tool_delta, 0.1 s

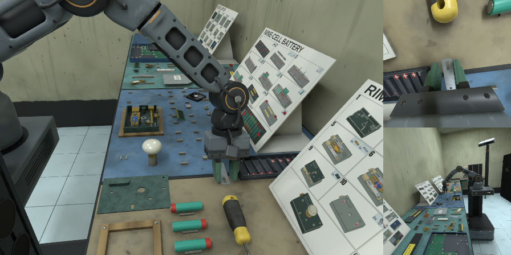R 97 408 473, 4 97 -25, -99 0 -15, 28. Base. Camera 1225, 2 51 86, 100 -4 0

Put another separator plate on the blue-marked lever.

R499500503500500500495 B500500500
